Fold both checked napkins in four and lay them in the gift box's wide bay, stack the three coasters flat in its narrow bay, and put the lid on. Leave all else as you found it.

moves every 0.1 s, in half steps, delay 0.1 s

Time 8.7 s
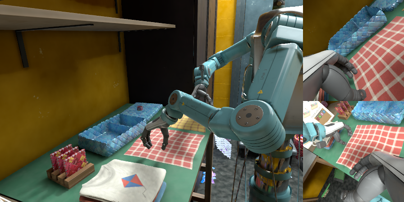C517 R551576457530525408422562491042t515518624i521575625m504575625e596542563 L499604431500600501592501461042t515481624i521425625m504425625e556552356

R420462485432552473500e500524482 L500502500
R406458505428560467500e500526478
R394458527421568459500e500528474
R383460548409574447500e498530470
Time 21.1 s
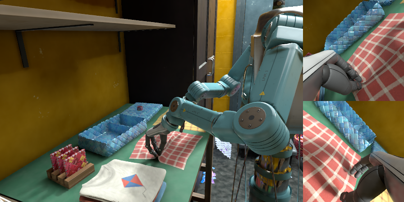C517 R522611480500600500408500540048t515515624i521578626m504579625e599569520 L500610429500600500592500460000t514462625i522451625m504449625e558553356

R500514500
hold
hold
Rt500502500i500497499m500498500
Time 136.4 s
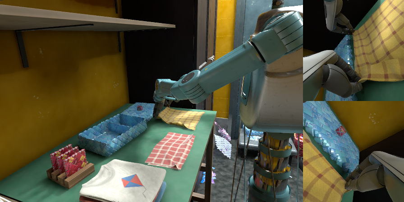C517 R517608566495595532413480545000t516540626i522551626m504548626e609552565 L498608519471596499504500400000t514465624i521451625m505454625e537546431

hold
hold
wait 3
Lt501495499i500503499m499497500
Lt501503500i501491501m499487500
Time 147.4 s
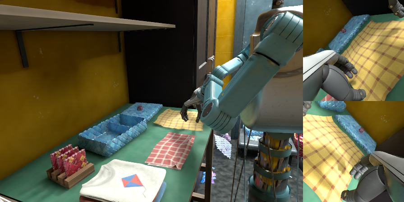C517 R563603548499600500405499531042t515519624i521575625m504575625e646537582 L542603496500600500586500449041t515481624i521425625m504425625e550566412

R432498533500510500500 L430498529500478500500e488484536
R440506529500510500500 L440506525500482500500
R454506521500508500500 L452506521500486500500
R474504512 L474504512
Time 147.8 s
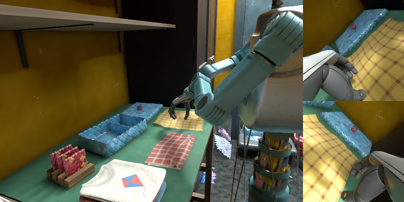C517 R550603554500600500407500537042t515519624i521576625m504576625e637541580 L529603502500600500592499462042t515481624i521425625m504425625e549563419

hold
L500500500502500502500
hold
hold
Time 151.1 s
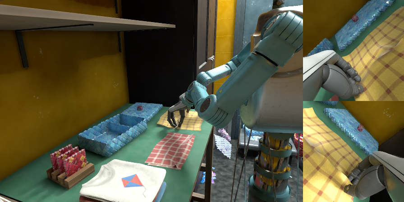C517 R545612551500600500406500534004t515534625i521553626m504552625e632547576 L526612500500600501594500465004t515468625i521450625m504448626e551565417

Rt501507499i500494499m500495500 Lt500493500m500505500
Rt500505499i500496499m500498500 Lt500493499i500503499m500504499
R500510502t501508498m500499499 Lt500496499i500501499m500501499
Rt501513496i499493497m500498498 Lt501491497i499504498m500503498
Rt502514496i499492497m500497498 Lt501486496i499506497m500505498
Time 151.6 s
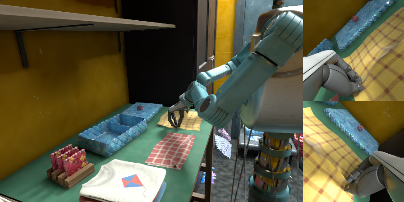C517 R545612551500600500406500534000t514535625i521550625m504550625e632547576 L526612500500600501594501465000t515467625i521453624m504451625e551565417

Ri499493497 Li499507497
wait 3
R502506504 L500506498
R502500504 L500500496
R502494504 L500494498
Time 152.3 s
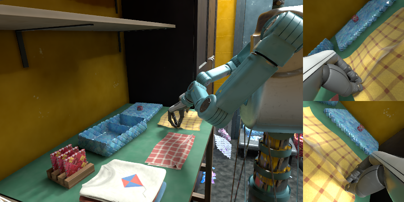C517 R545612551500600500406500534000t514536625i521550625m504550625e632547576 L526612500500600501594500465000t514466625i521453624m503453625e551565417

R502484502 L500486498
R500482500 L500484500
L500490500t502486496
hold
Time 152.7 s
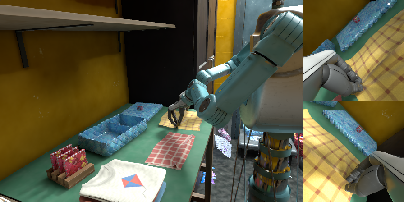C517 R545610551500600500406500534000t514536625i521550625m504550625e632546577 L526610499500600500594501465000t514466625i521454624m503453625e550565417

hold
hold
R492472500 L492472502e484488504
R484442500 L484442504e474478508
R470416502502500502500 L472416506500500502500e468472512
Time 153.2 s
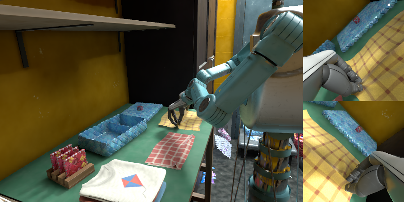C517 R544606551499600500406499535000t514536625i521550625m504550625e631544578 L525606500499600501594501465000t514466625i521454624m503453625e547563417

R460404503502500504500 L462404507502500504500e466468516
R448402507504500510500 L450402511504500510500e466464516
R440408511506500516500 L440408513506500514500e466460514
R438418513506500518500 L436418513506500518500
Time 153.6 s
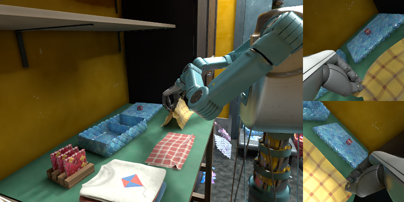C517 R535586553494600502406494534000t514536625i521550625m504550625e624540579 L516586501494600502594506465000t514466625i521454624m503453625e540555420

R444434511506500516500 L442434509506498516500
R480488500502500506500 L480488500502500506500
R520544490498500494500e510508500 L522544488498500494500
R550570483494500484500e522510500 L550570481494500484500
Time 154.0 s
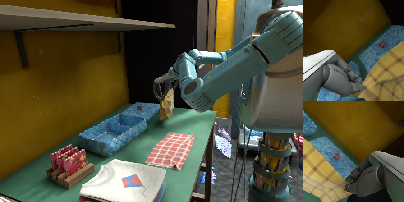C517 R527578554487599505407486534000t514536625i521550625m504550625e621540579 L508578502488599505593513466000t514466625i521454624m503453625e539554420

R558568479492500478500e522508500 L558568479492500480500
R560564475490500476500 L560564477490500478500
R562564475490500476500 L560564477490500476500
R562562477490500476500 L560564477490500476500
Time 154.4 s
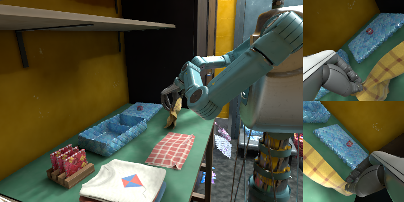C517 R539593549502600499406503535000t514537625i521550625m504550625e625542578 L520592498502600499594498466000t514466625i521454624m503453625e544560417

R560562479492500476500 L560562477490500476500i499506498
R554556481490500476500 L556556479490500474500e520518490
R548550483490500476500 L550548483490500474500e516514494
R544544483490500476500 L542542483490500476500e514512496
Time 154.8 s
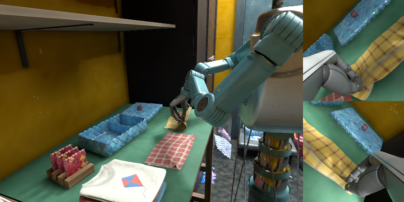C517 R552605544520598492408521534000t515537625i521550625m504550625e628544578 L534605493520598493592478466000t514465625i521453625m503453625e549565415

R538536485492500478500 L536536486492500480500
R522520490494500486500 L522522490496500488500
R508508496 L508508496498500494500
hold
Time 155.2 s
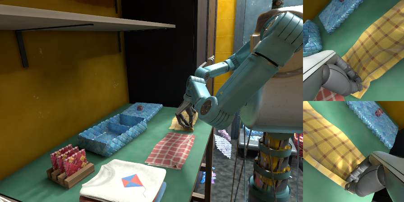C517 R559611542532594488412534532000t515537625i521550625m504550625e628545577 L540611490532594489588466467000t514465625i521452625m503453625e551566415

hold
hold
hold
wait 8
R510496498t501510497i499494498m501498499 L510496498i500506498m501502499
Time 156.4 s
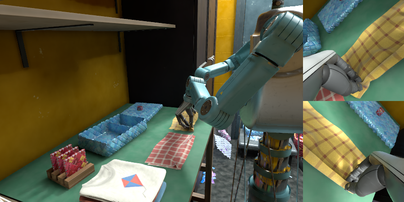C517 R559611542532594488412534532000t515537625i521550625m504550625e628545577 L540611490532594488588466468000t514465625i521452625m503453625e551566415

R516490494t501502498i500503500m500506500 L518490494t502496498i500496500m500493500
R516476494502500504500t500489500i500517501m500518501 L516476494502500504500t501509499i500481502m500482500
R510460496504500508500t500482500i500524501m500523501 L508462496504500510500t501516500i500474501m500471502
R504450498504500510500t500481501i500521500m500516500 L504452498504500512500t500517500i500477500m500479500
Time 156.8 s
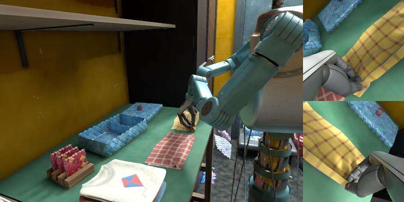C517 R562607541530595489411532533011t515533624i521559626m504561626e631543578 L543607490530595489589468467010t515468624i521444627m504442625e551567414

R502452498504500510500t500489500m500510499 L504452498502500510500i500486499
R502470500 L502468500502500506500
R500488500502500502500m500503500
hold
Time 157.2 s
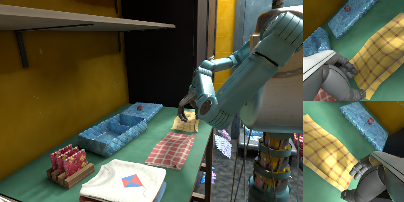C517 R563599541525597491409526534041t515519625i521575626m504574625e633541580 L543599489524597491591474467041t515481624i521425626m504425625e551566414

hold
R524500514 L512496506504524502500
R550500531498500498500 L524492514508550504500
R573498547 L530492516510560504500e478488478
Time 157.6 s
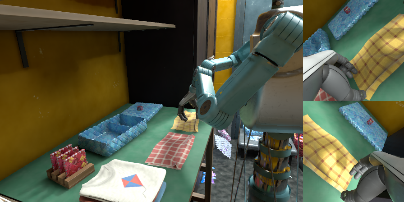C517 R565599543525597491410526534042t515518624i521575626m504575625e638538582 L545599490522597490586476456042t515482624i521425626m504425625e549565413

R587498557498500498500 L530492516510560504500e476486478
R595498561498502496500 L530492514510560504500
R597498561 L530492514512562504500
R597502555498502496500 L530492516512562502500
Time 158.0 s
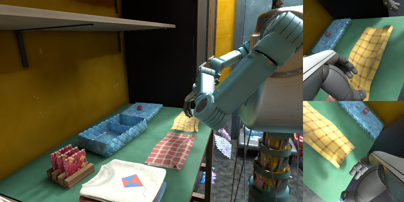C517 R584599555526596490410528534042t515518624i521575626m504575625e656519586 L551597494514598489559483421042t515482624i521425626m504425625e545562409

R599512547 L528492516510560502500
R600532529498500496500 L528492514510560504500
R598550509498500496500 L528492514512560504500
R594562493500502496500 L530492514512560504500
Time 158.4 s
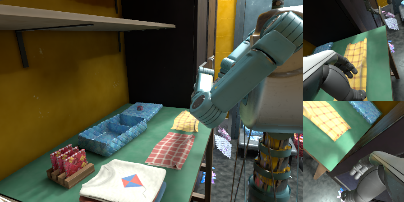C517 R605603563528595489411530534042t515518624i521575626m504575625e665503585 L557596497506600492519491402042t515482624i521425626m504425625e541559407

R592566485500502496500 L528492514510560504500
R590566485498502496500 L528492514510560504500
R586562485498502496500 L526492514510556502500
R570550487 L516494508506534502500
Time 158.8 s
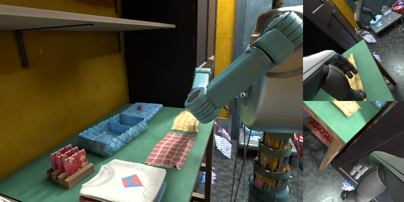C517 R624617561531594487412533535042t515518624i521575626m504575625e666505585 L562594501501600499476499403042t515482624i521425626m504425625e537555410

R548536491500500498500 L506498502502512500500
R526520494 L502500500
hold
L500500500500500500500
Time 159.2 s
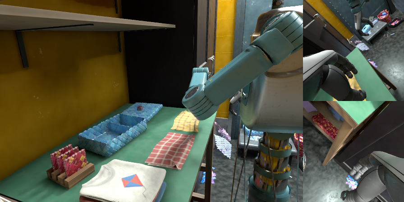C517 R633624559532594487413534535042t515518624i521575626m504575625e666508584 L564593501500600500466500406042t515482624i521425626m504425625e537554410

hold
hold
hold
B505499500
B516495500
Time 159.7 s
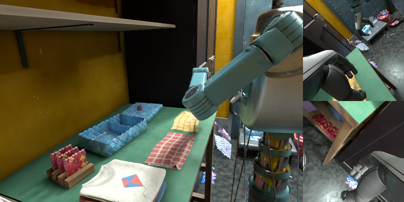C517 R633623559532594487413534535042t515518624i521575626m504575625e665508585 L564593502500600500466500406042t515482624i521425626m504425625e536554410

B531490500
B541486500
B543485501
B536488501
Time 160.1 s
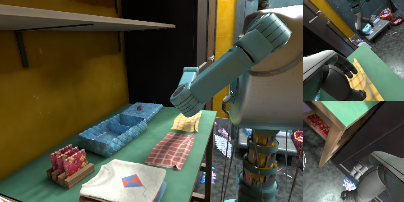C517 R620624570532594487413534535042t515518624i521575626m504575625e653508596 L550593513500600500466500406042t515482624i521425626m504425625e524554421

L502498498 B522493500
hold
R504498498
hold
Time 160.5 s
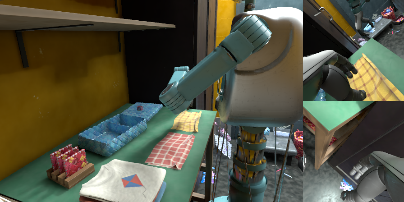C517 R615623574532594487413534535042t515518624i521575626m504575625e648508599 L546593516500600500466500406042t515482624i521425626m504425625e519554425

hold
hold
hold
hold
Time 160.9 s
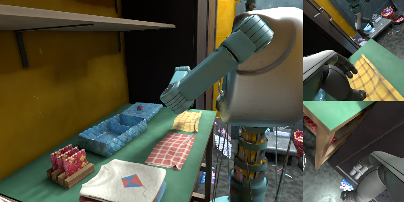C517 R616623574532594487413534535042t515518624i521575626m504575625e648508599 L546593516500600500466500406042t515482624i521425626m504425625e519554425

R500504500 L500504500
R500518500e494516502 L500518500e506528500
R500534500e490532504 L500536500e508552502
R500542500e488540506 L500544500e506562502
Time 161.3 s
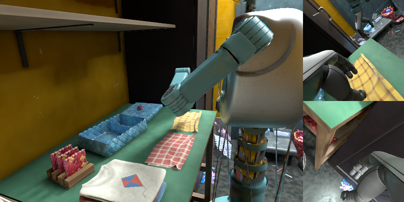C517 R616627574532594487413534535042t515518624i521575626m504575625e647512600 L546597516500600500466500406042t515482624i521425626m504425625e520560425

R498538502e488536506 L498538500e502558504
R500528500e490526504 L500526500e504544502
Le504522502
hold
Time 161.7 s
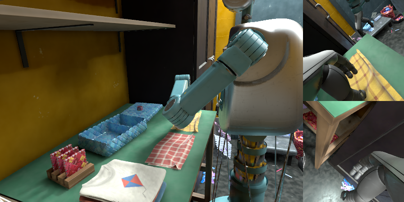C517 R616633574532594487413534535042t515518624i521575626m504575625e645517601 L546603516500600500466500406042t515482624i521425626m504425625e521569425

hold
hold
hold
L500524502
L502546502500498500500
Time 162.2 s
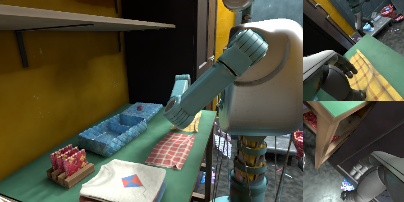C517 R616633574532594487413534535042t515518624i521575626m504575625e645517600 L546603516500600500466500406042t515482624i521425626m504425625e522569425

L502552500
L500542500
L500524500
hold
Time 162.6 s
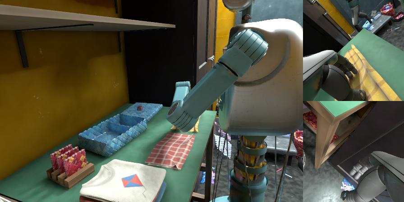C517 R616633574532594487413534535042t515518624i521575626m504575625e645517600 L546612517500600501467501406042t515482624i521425626m504425625e524572424

Li500499500
hold
Lt500497500i500503500m500502500
Lt500495500i500505500m500505500
hold
Lt500495500i500506500m500505500
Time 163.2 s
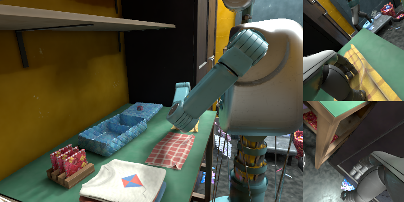C517 R616633574532594487413534535042t515518624i521575626m504575625e645517600 L546612517500600501467501406038t515481624i521428626m504428625e524572424

Lt500496500i500506500m500505500
Lt500496500i500506500m500505500
Lt500496500i500506500m500505500
Lt500495500i500506500m500505500
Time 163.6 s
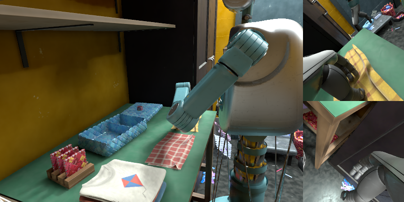C517 R616633574532594487413534535042t515518624i521575626m504575625e645517600 L546612517500600501467501406029t515478624i521433626m504434625e524572424

Li500506500m500505500
Lt501495500i500507500m500505500
Lt501494500i500507499m500505500
Li500507499m500505500
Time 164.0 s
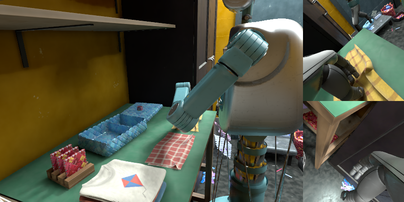C517 R616633574532594487413534535042t515518624i521575626m504575625e645517600 L547612517500600501467501406019t515474625i521440626m504440625e524572424

Lt500494500i500507500m500505500
Lt500494500i500505500m500505500
Lt500493500i500506500m500505500
Lt500493500i500507499m500505500
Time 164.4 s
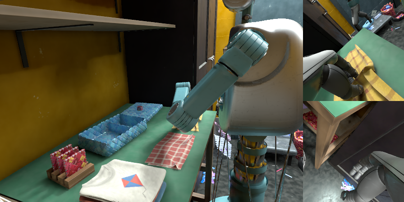C517 R616633574532594487413534535042t515518624i521575626m504575625e645517600 L546612517500600500467500406008t515469625i521447626m504446625e524571424

Lt500498500m500505500
Lt500495499i499503499m500501500
Lt501490498i499504499m501503499
Lt501485496i499507497m501503498
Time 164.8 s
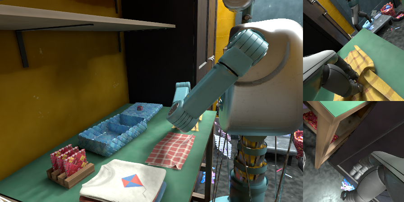C517 R616633574532594487413534535042t515518624i521575626m504575625e645517600 L546612517500600500467500406003t515468625i521451625m504450626e524571424

Lt501485496m501504498
Lm500504498
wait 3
L500504498
L500496498
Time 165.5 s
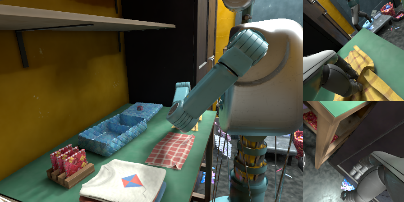C517 R616633574532594487413534535042t515518624i521575626m504575625e645517600 L546612516500600500467500406001t515467625i521451625m504451625e524571424

L500488500
L500484500
L500486500
hold
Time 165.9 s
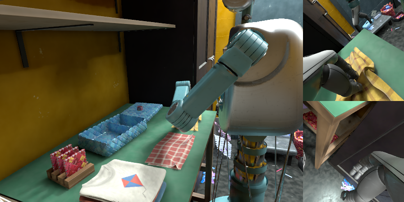C517 R616633574532594487413534535042t515518624i521575626m504575625e645517600 L546610516500600500467500406000t515466625i521451625m504451625e523571424

hold
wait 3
L502500500
hold
hold
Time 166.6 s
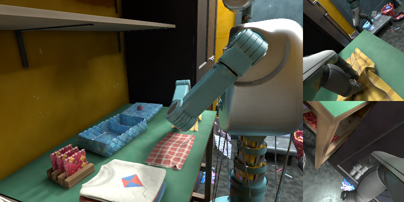C517 R616633574532594487413534535042t515518624i521575626m504575625e645517600 L547609516500600500467500406000t515466625i521451625m504451625e523571424

hold
L500478500502498500500
L500452500504494498500
L498432498506492498500
L498424498506492498500
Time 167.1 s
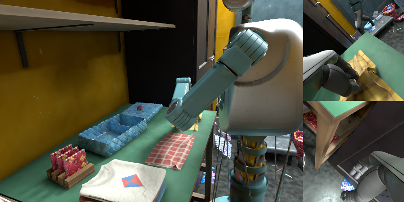C517 R616633574532594487413534535042t515518624i521575626m504575625e645517600 L547603516501600502469503405000t515466625i521451625m504451625e522569424

L496420498506490498500
L490420496508488498500
L478420490508480498500
L466420484508472498500
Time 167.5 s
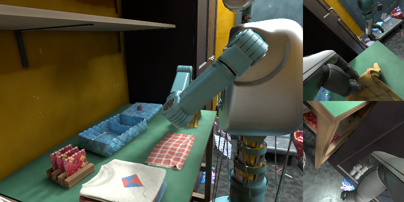C517 R616633574532594487413534535042t515518624i521575626m504575625e645517600 L545586515501600508477508403000t515466625i521451625m504451625e518566424

L454426479508466498500
L448434477508462500500
L454446481506468500500
L466460486504476500500
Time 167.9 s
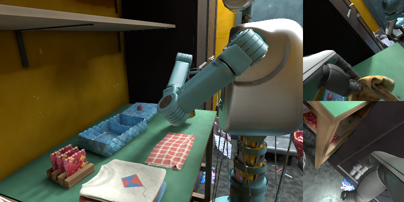C517 R616633574532594487413534535042t515518624i521575626m504575625e645517600 L535571511499599514502514401000t514466625i521451625m504451625e515562421

L480480492502486500500
hold
hold
hold
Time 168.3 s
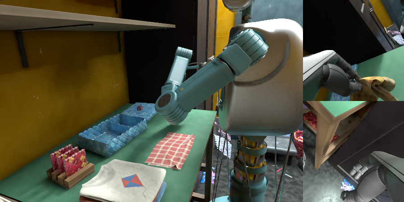C517 R616633574532594487413534535042t515518624i521575626m504575625e645517600 L532567510498599516511516402000t514466625i521451625m504451625e514562420

hold
hold
hold
hold
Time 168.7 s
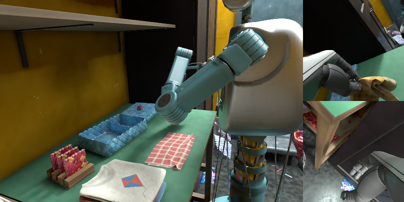C517 R616633574532594487413534535042t515518624i521575626m504575625e645517600 L532567510498599515510516402000t514466625i521451625m504451625e514562420

hold
hold
hold
hold
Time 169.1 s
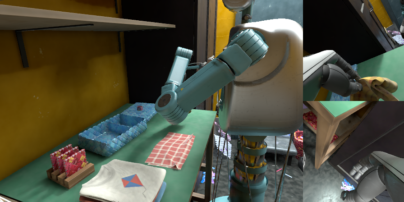C517 R616633574532594487413534535042t515518624i521575626m504575625e645517600 L532567510498599515510516402000t514466625i521451625m504451625e514562420

hold
hold
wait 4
L496498498
L482498490500494500500
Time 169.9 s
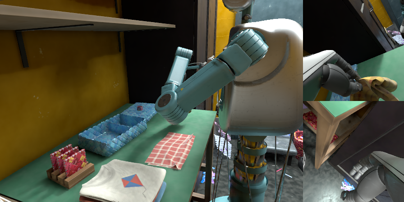C517 R616633574532594487413534535042t515518624i521575626m504575625e645517600 L532567510498599515510516402000t514466625i521451625m504451625e514561420

L462498477502488500500
L439496463502480500500
L421494453502474502500
L411494447502470502500
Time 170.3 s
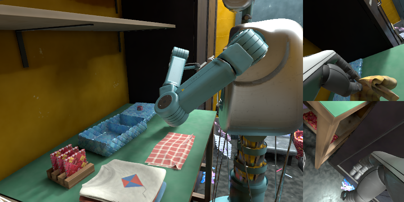C517 R616633574532594487413534535042t515518624i521575626m504575625e645517600 L520566503496599516523517404000t514466625i521451625m504451625e514560411

L407494445502468502500
L407492445504468502500
L407492445504468504500
L407494445502468504500t502487496
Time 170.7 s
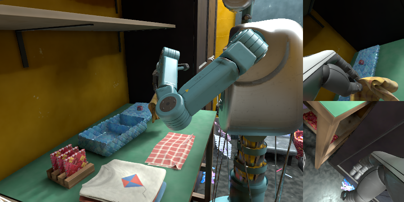C517 R616633574532594487413534535042t515518624i521575626m504575625e645517600 L500564491490598517544520413000t514466625i521451625m504451625e515557398

L407494447502470502500
L407494447502470502500
L407494445502468502500
L409492445504468504500
